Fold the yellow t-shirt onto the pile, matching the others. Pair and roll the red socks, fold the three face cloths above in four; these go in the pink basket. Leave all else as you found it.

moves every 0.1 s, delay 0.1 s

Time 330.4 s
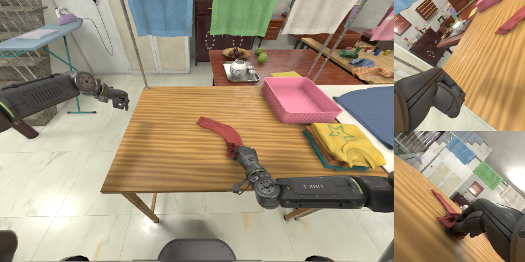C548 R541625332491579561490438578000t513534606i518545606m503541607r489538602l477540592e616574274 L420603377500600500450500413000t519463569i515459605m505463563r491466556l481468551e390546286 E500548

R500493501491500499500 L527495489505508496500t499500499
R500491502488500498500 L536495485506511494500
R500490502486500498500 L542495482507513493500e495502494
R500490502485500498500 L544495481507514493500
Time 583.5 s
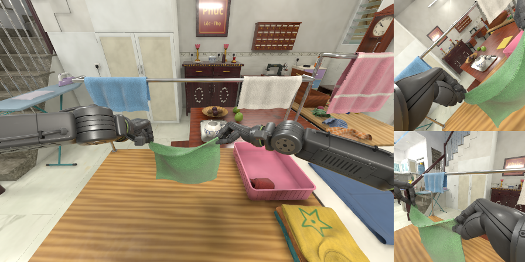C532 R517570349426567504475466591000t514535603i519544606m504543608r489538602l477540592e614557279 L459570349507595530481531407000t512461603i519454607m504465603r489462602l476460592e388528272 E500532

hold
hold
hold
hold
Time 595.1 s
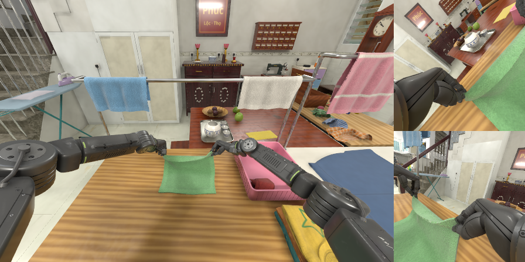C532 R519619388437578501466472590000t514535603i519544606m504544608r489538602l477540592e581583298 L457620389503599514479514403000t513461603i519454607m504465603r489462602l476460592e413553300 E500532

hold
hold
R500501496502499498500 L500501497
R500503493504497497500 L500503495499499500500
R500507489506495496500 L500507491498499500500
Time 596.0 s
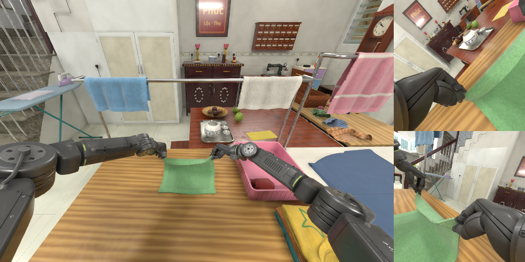C532 R519623385442581504459466585000t514535603i519544606m504544608r489538602l477540592e584586296 L457624386503599511480511403000t513461603i519454607m504465603r489462602l476460592e412554300 E500532

R500513481512491493500 L500512485496500501500
R499513481513491493500 L500512485495500501500
R500513481514491493500 L500512485495500501500
R500513482514491494500 L500513485495500501500
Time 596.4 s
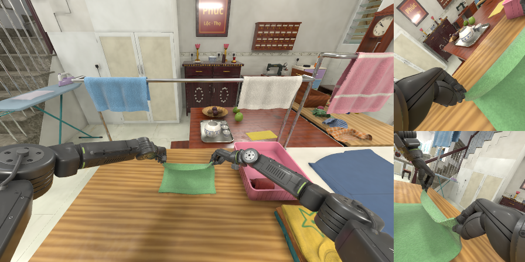C532 R519627380447584510448459575000t514535603i519544606m504544608r489538602l477540592e587588294 L457628382501600506480506402000t513461603i519454607m504465603r489462602l476460592e411555300 E500532

R500514482514491494500 L500513485496500501500
R500514482513490495500 L500513485496500501500e501502501
R500514482513490496500 L500513485495500501500
R500514482513490497500 L500513485495500501500
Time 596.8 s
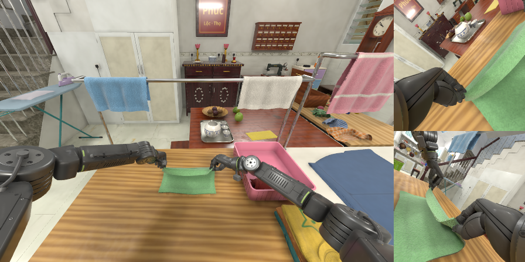C532 R519632375451586517439452563000t514535603i519544606m504544608r489538602l477540592e590593289 L457632377500600501480502402000t513460603i519454607m504465603r489462602l476460592e410556300 E500532

R500514482512490497500 L500513485495500501500
R500513484511492498500 L500512486496500501500
R500510487509493498500 L500509489496500501500
L500505492
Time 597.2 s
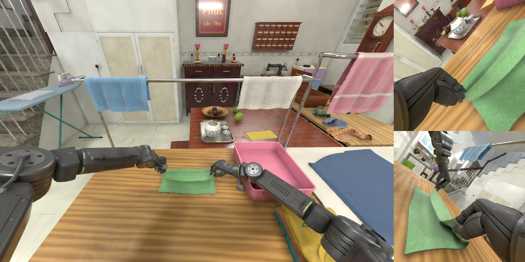C532 R519636370452584523432447550000t513535603i519544606m504544608r489538602l477540592e590599285 L458636373500600496480496402000t513460603i519454607m504465603r489462602l476460592e410557300 E500532

hold
hold
hold
hold
R500500497500501499500 L500500497499500500500
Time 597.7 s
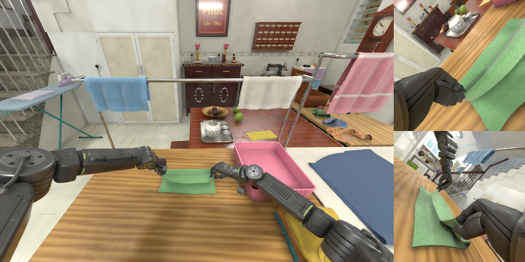C532 R519637369452584525430446546000t513535603i519544606m504544608r489538602l477540592e590601283 L458637372499600494480494402000t513460603i519454607m504465603r489462602l476460592e410557300 E500532

R500501494500502498500 L500500495497500500500
R499502491500503496500 L500501493495500501500
R499503489500503495500 L500501491493500502500
R499503488500504494500 L500501490492500502500
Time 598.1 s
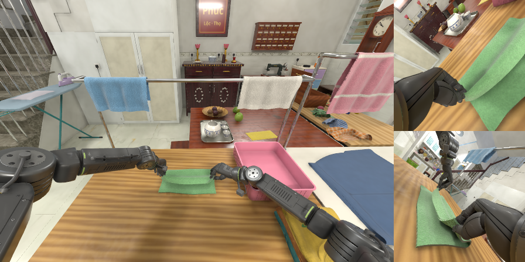C532 R519638367454585526430448548000t513535603i519544606m504544608r489538602l477540592e591600283 L458637371499600491480491402000t513460603i519454607m504465603r489462602l476460592e410557300 E500532

R499504487499505493500e514482503 L500502489491500502500
R499504487499505494500e514479505 L500502489491500502500
R499504486498505495500e512478506 L500503489490500502500
R500505487498505496500e510481505 L500503490490500502500
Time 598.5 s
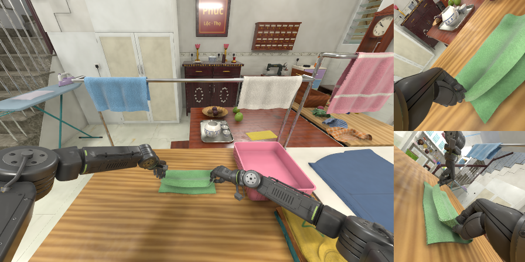C532 R519639364461588527429453552000t513535603i519544606m504544608r489538602l477540592e596595283 L457638367497598482480482404000t513460603i519454607m504465603r489462602l476460592e411557300 E500532

R500504487498505496500e507486503 L500503490490500502500
R500504488498504497500 L500503491492500502500
R499502490498504498500 L500502493494501502500
L500501495496501501500
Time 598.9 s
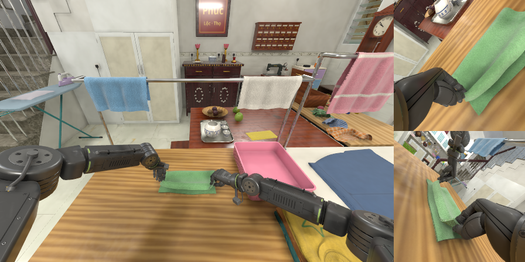C532 R519641361466590527430457556000t513535603i519544606m504544608r489538602l477540592e599590284 L458639364495596472481472406000t513460603i519454607m504465603r489462602l476460592e413557301 E500532

hold
L500500498
hold
hold
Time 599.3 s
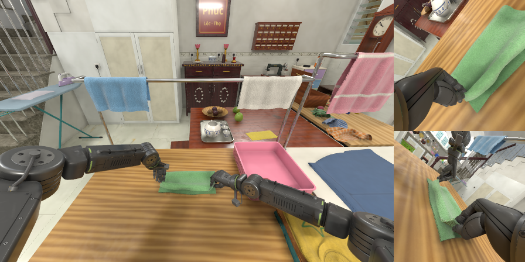C532 R519642360467591527431458558000t513535603i519544606m504544608r489538602l477540592e599591284 L458640364494595470480469407000t513460603i519453607m504465603r489462602l476460592e413558301 E500532

hold
Rt503525487i497481491m500488492r500502500l499502500 Lt503478487i496521491m500502498r500498500l500498500
R501498498t501509496i498495497m499501498r500506500l498509501 L499498499501500500500t501495496i498506497m499490502r500494500l498492501
Rt499490500i499510499m498510498r498518501l498518501 L499497499t500516502i499492500m499479503r498481501l499483501
R501497498t499483502i499511499m498514498r500518501l500518500 L499495499502499500500t501521502i499490499m500480503r499480500l500483500
R501496498t500480501i500514498m499513497r500512500 L499495498502499500500t501525502i498487498m500484502r500485500
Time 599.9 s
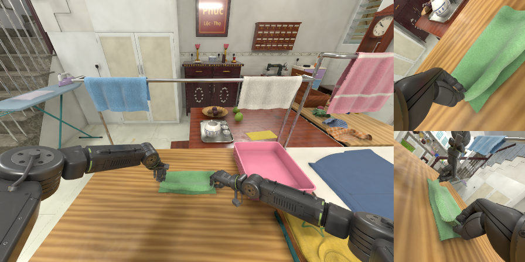C532 R519642359467591527430458558002t513535603i518548606m504550608r489545602l475548593e599591283 L458639364494595470480470407000t512461602i519451607m503458604r489455603l475452593e413557301 E500532

R501495497t500488501i500511500m500508499r501507499 L499494498503500500500t500515500i498488497m501487499r501492499l501494499
Rt500496500i500505500r501505499l501504499 L499495498503500500500t500505500i498491497m501490499l501495499
R501496497 L500495498t500499500m502492499r501499500
Rt500501500 L499496499502500500500
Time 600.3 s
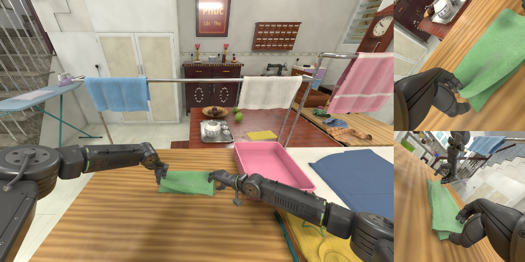C532 R519641359467591527430458558032t513517604i518561605m503561605r489559602l477560592e600590283 L457638364494596473481472406034t513484604i518436604m503439604r489439602l476440592e412556301 E500532

R501497498m500499500 L500496499i499501501m501498501e501496500
Li499503501
R500498498500500499500 Li499504501m501500501
Li499505501m501501501
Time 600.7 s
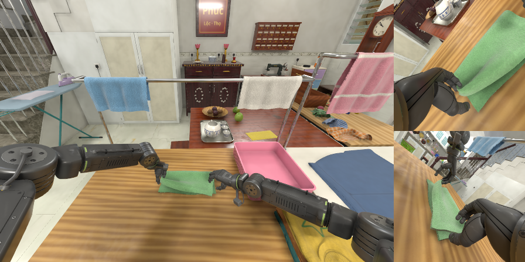C532 R520640359467591527430458558031t513518604i517561605m503561605r490561602l477562592e600590283 L457637364494596474481474406035t513482604i518433604m503436605r490439602l477437591e412555300 E500532

Li499506501m501501501
Li499506500
Li499506500m501500500
Lm501500500
